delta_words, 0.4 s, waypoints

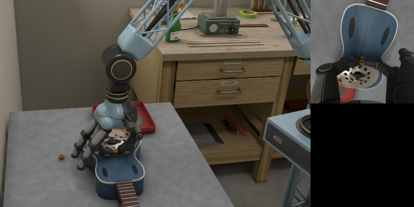R -68 714 1046, -1 100 0, -91 -1 -42, 12, tips 0 -20 158, 30 108 169, 0 16 160, -30 107 169. Camera 780, 3 46 89, 100 -7 0

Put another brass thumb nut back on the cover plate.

R right 0 cw 15 close 12t500502498i500500500m500497499r500500500
